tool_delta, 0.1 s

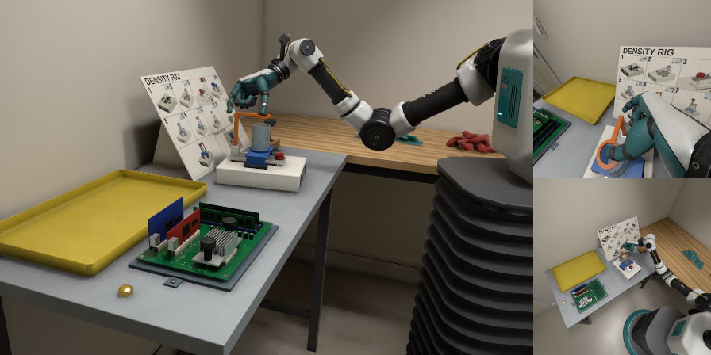R -46 208 1135, -12 74 -66, -98 1 19, 50, tips 15 2 124, 15 91 126, 6 44 74, -10 41 64, -22 39 57. Base. Camera 396, 1 33 94, 100 -4 0

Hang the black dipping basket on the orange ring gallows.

R499500475500501500499t500500500i500500500m500500499r500500502l500500501 B500500500
